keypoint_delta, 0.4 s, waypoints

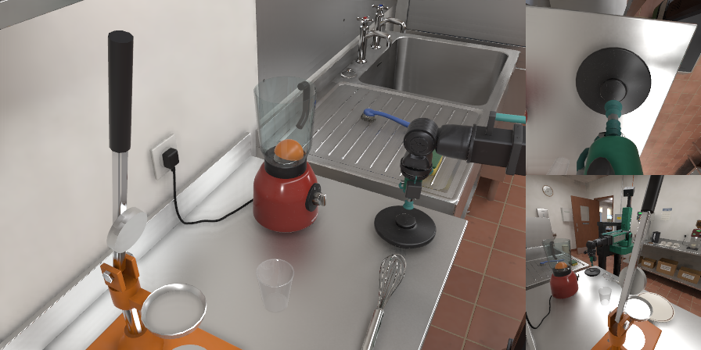R 327 757 922, 0 100 0, 98 0 -20, 40. Camera 836, -2 58 81, 100 3 0

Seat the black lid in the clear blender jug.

R503541498534500495456501511
